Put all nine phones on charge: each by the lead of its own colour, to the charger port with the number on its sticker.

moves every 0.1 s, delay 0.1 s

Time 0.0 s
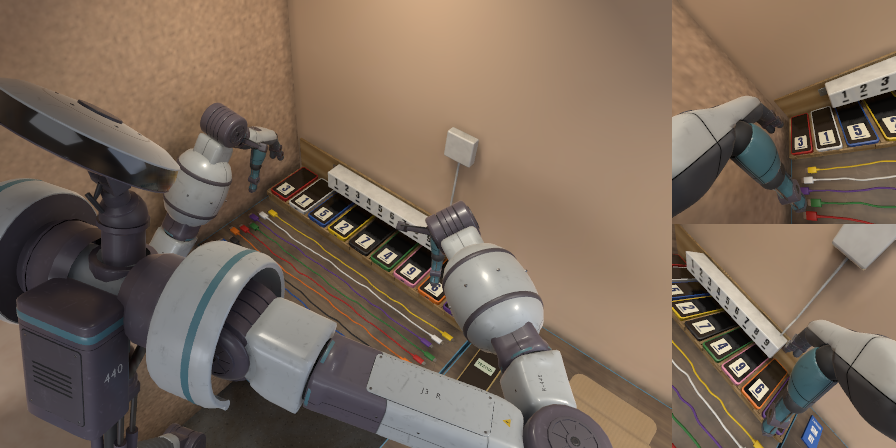C547 R559750459501600500539500592119t521486652i530630654m506630655e571693321 L450750537501600500460500408119t521513652i530370654m506370654e379779465

hold
B499498500
B497494500
B494488499
B491482498
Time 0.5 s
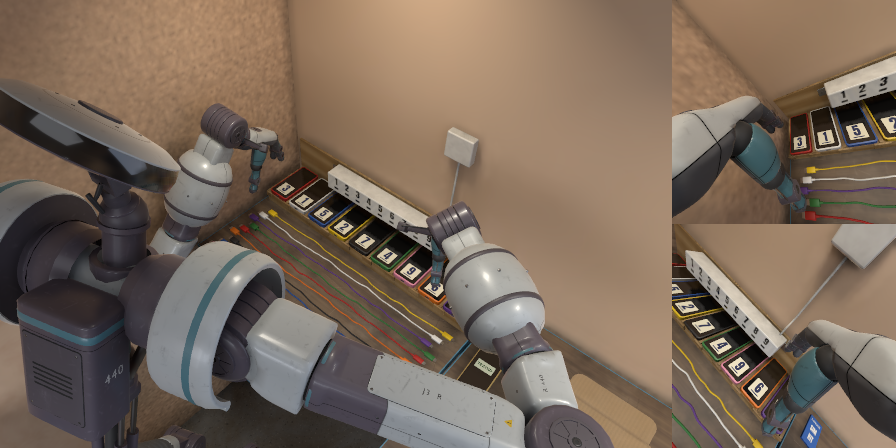C547 R560750458501600500539500592119t521486652i530630654m506630655e572693320 L451750536501600500460500408119t521513652i530370654m506370654e380779464

B489476498
B486472498
B484468498
B483466497
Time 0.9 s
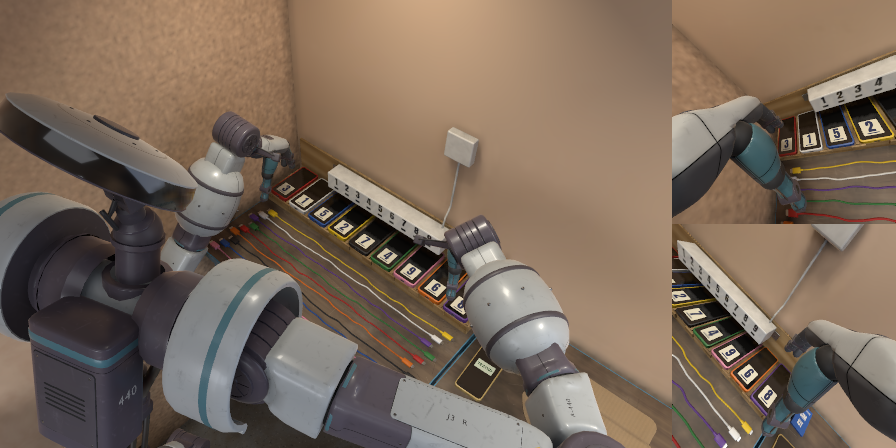C547 R569750448501600500540500592119t521486652i530630654m506630655e579693311 L460750526501600500459500409119t521513652i530370654m506370654e387779456

B483465497
B483464497
B483464498
B483466498
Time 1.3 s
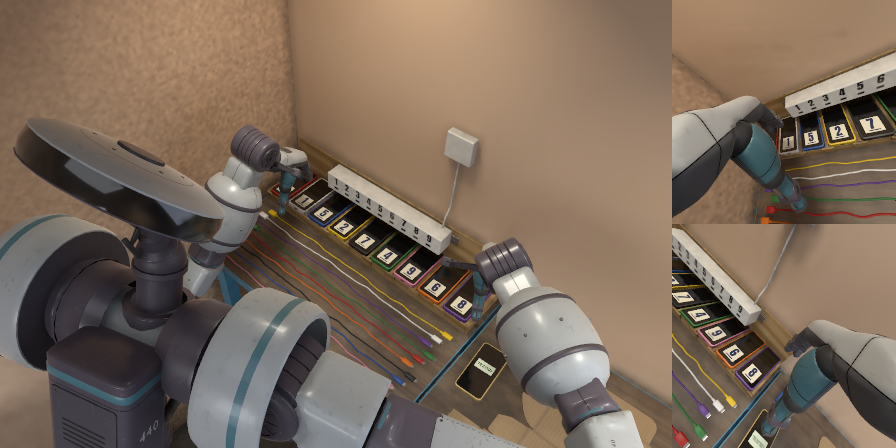C547 R580750433501600500541499591119t521486652i530630654m506630655e589693297 L472750513501600500459500409119t521513652i530370654m506370654e398779444

B484469498
B486473497
B489477498
B492483499
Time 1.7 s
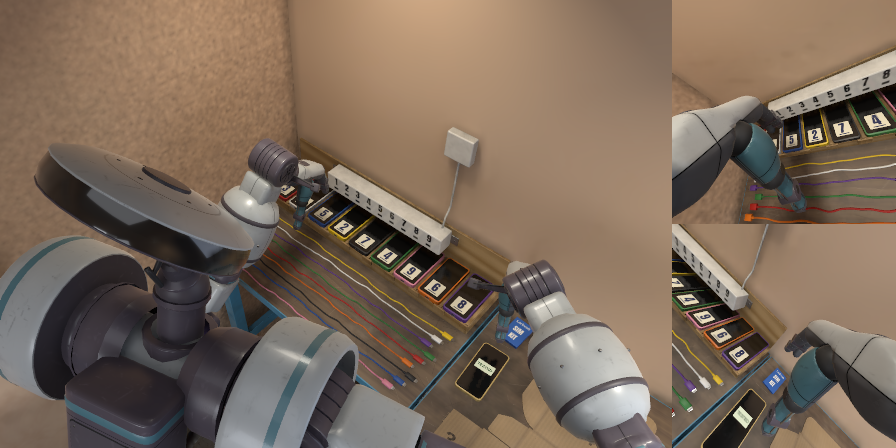C547 R590750421501600500541499591119t521486652i530630654m506630655e598693284 L482750501501600500458500409119t521513652i530370654m506370654e409779432

B495488499
B497494499
hold
hold
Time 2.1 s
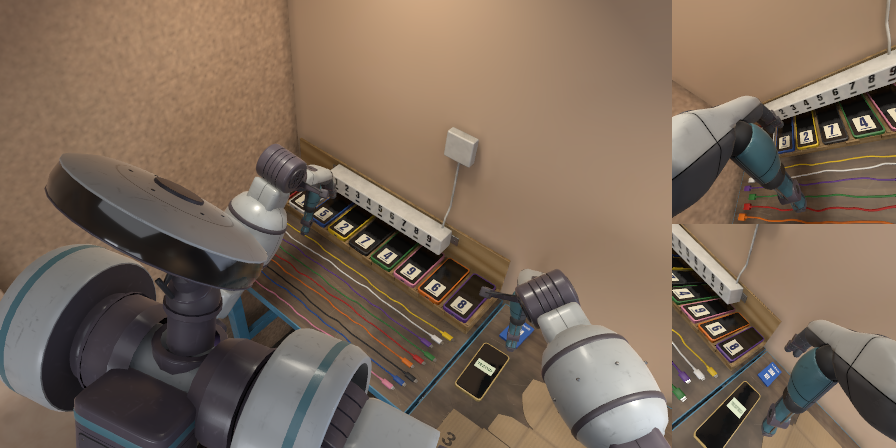C547 R594750417501600500541499591119t521486652i530630654m506630655e602694279 L486750498500600500458500409119t521513652i530370654m506370654e413779428

hold
hold
hold
hold
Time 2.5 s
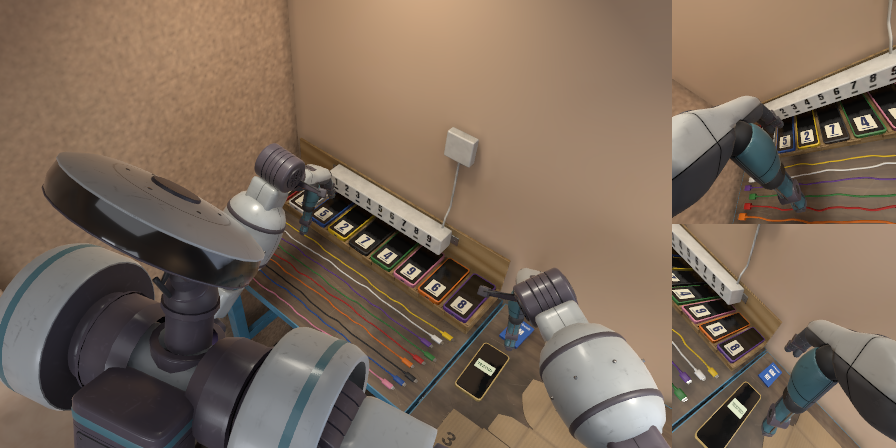C547 R593750417501600500541500591119t521486652i530630654m506630655e602693279 L486750498501600500458500409119t521513652i530370654m506370654e413779428

hold
hold
hold
R500495500 L500495500
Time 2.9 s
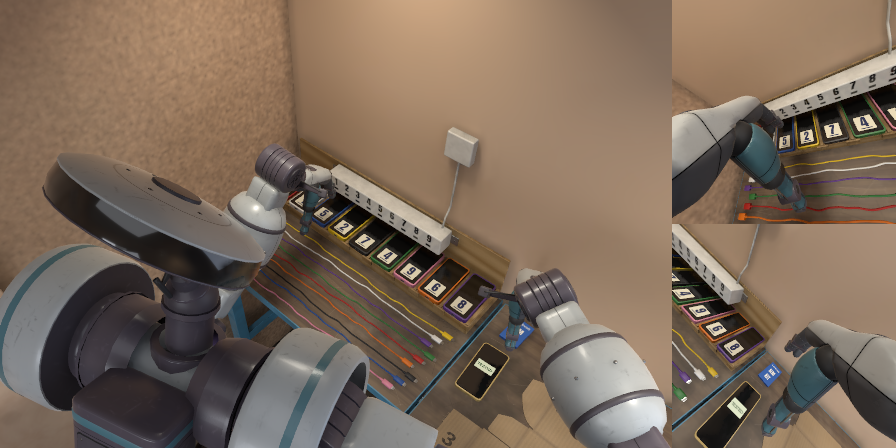C547 R593750417501600500541500591119t521486652i530630654m506630655e602693279 L486750498501600500458500409119t521513652i530370654m506370654e413779427

R501486501501500500500e498500499 L501485501501500500500e503488499
R500476501e497495499 L501474501e503477496
R500469501501500499500e497485499 L500467501501500499500e503469496
R499470499e497484499 L499470500e501471495
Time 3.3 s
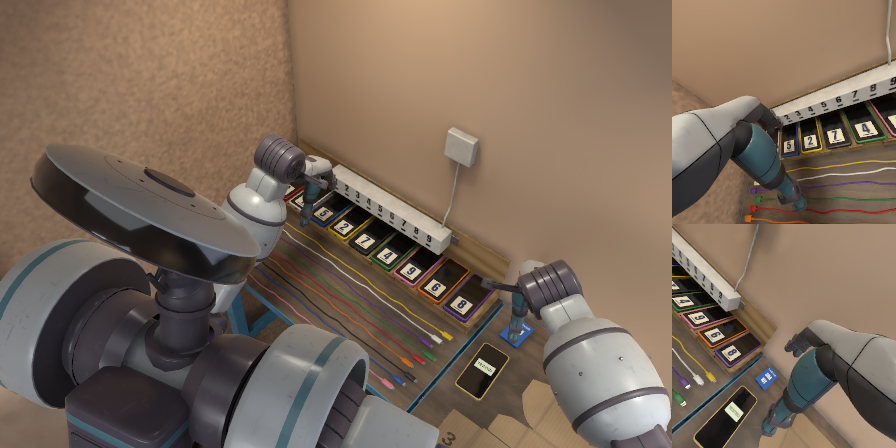C547 R594742418501600501541498591119t521486652i530630654m506630655e601693279 L486741498501600501458502409119t521513652i530370654m506370654e415773428

R500474500e496488499 L500474500501500500500e499472494
R500478500500500500500e495493500 L500478500e498473492
R500482500e494498500 L500482499e497475490
R499486499e493501501 L500486499499500500500e496476488
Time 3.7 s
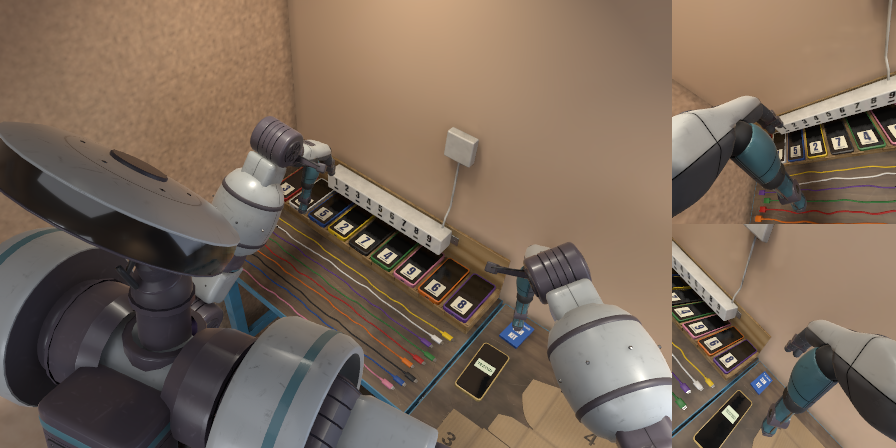C547 R594730418502600502542497591119t521486652i530630654m506630655e600687279 L486730498501600502458502409119t521513652i530370654m506370654e415761425

R499496499499500501500e492505502 L499497499498500500500e494480484
R499505499498500501500 L499508499498500501500e495492487
hold
hold
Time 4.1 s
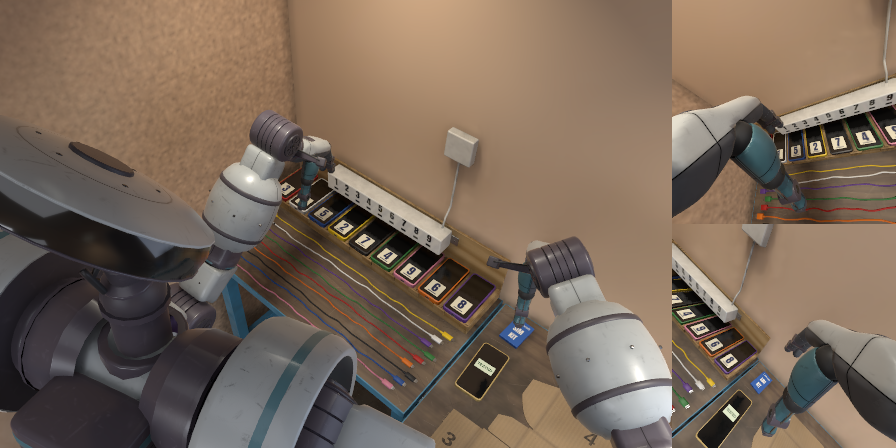C547 R593730417501600500541500591119t521486652i530630654m506630655e597688279 L486730498500600500458500409119t521513652i530370654m506370654e413753420

hold
hold
hold
Li498500500m500512500
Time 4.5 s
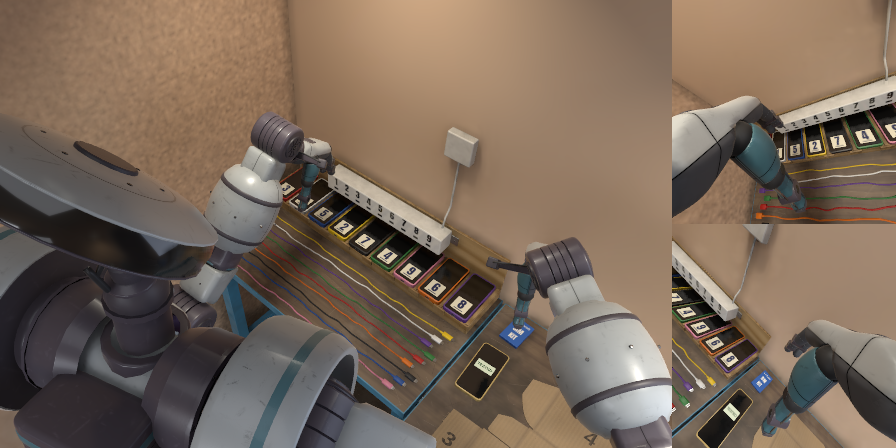C547 R593730417501600500542500591119t521486652i530630654m506630655e597689279 L486730498500600500458500409119t521513652i530370654m506370654e413754420

L500499500i495500500m500542491
Li493500499m501566464
Li494500499m502557446
Lm501529456
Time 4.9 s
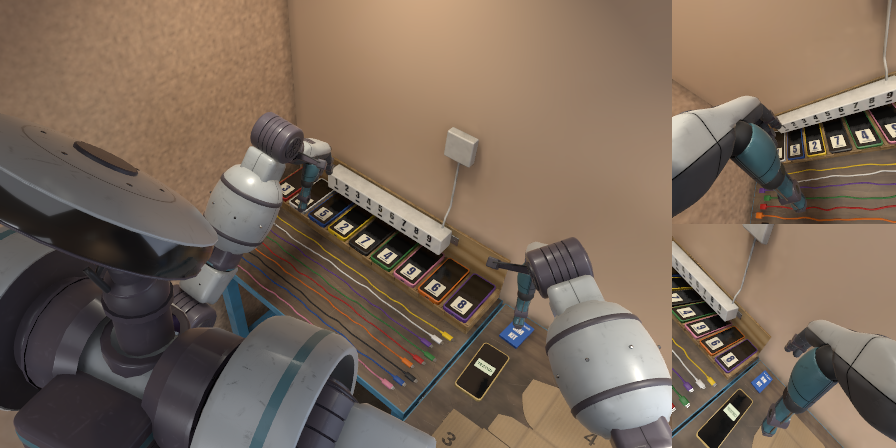C547 R593729417501600500542500591119t521486652i530630654m506630655e597689279 L486730498500600500458500409093t521514652i524371653m508429631e413754420

Lm500508476
Lm501502490
hold
hold
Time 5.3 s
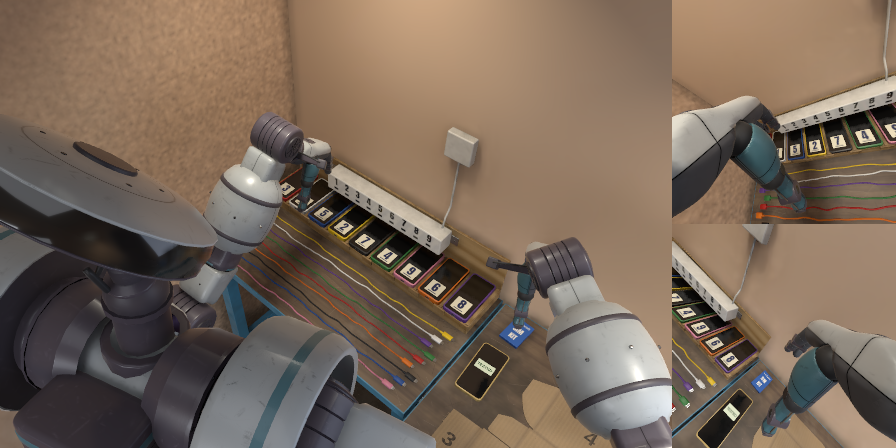C547 R593729417501600500542500591119t521486652i530630654m506630655e597688279 L486730498500600500458500409085t521514652i522371653m508445594e413754420

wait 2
Rm500499500
Ri498500500m500485501
Ri495500500m500447484
Ri493500499m502431455
Ri494500499m503448446
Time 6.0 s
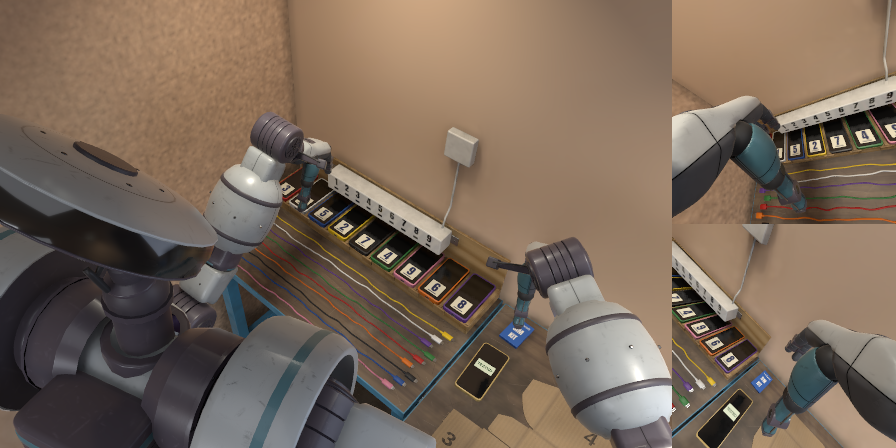C547 R593729417501600500542500591111t521486652i528629654m505606653e597688279 L486730498500600500458500409085t521514652i522371653m508446593e413754420

R500500500m502479462
hold
Rm500498492
Rm500500494
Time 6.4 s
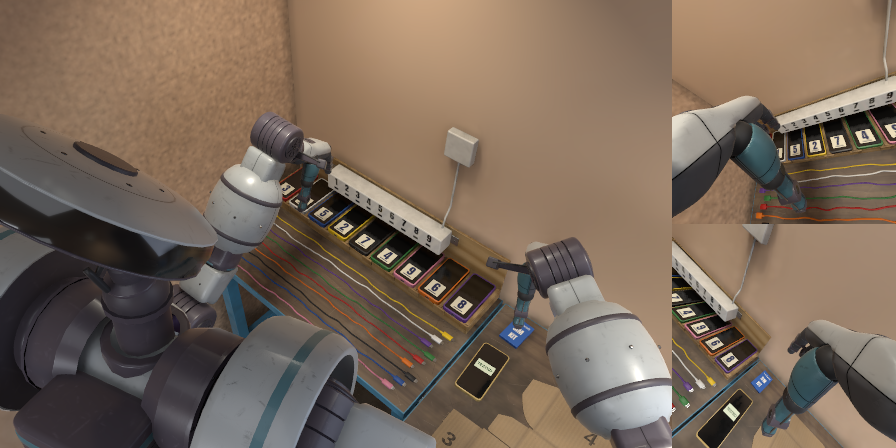C547 R593729417501600500542499591085t521486652i522629653m508554599e597688279 L486730498500600500458500409085t521514652i522371653m508446593e413754420

hold
hold
hold
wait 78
Re497510501
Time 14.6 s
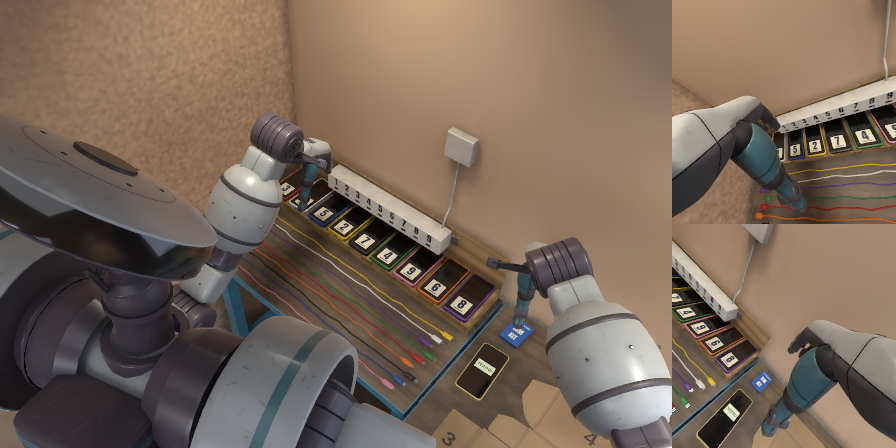C547 R593729417501600500542499591085t521486652i522629653m508555593e597688279 L486730498500600500458500409085t521514652i522371653m508446593e413754420

Re493523503
Re490531505
R501501499e488533506
Re487533507
